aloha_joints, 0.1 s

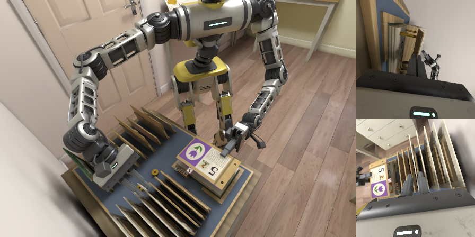R joints 71 67 -75 68 -62 59 -39, 560 -406 159, 45 48 -75, 53 -82 -21, 15. L joints 29 14 -63 80 11 8 -69, 484 -122 75, 54 -84 0, 0 0 100, 1. Torso joints 387. Base. Camera 804 -340 642, -69 14 -71, 28 96 -7
[0.498, 0.247, -1.098, 1.397, 0.184, 0.131, -1.202, 0.01, 1.245, 1.168, -1.311, 1.186, -1.076, 1.027, -0.689, 0.13, 0.387, 0.000, 0.000, 0.000]

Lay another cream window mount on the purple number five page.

[0.498, 0.245, -1.099, 1.390, 0.183, 0.137, -1.202, 0.00, 1.238, 1.149, -1.313, 1.174, -1.079, 1.015, -0.688, 0.13, 0.387, 0.000, 0.000, 0.000]
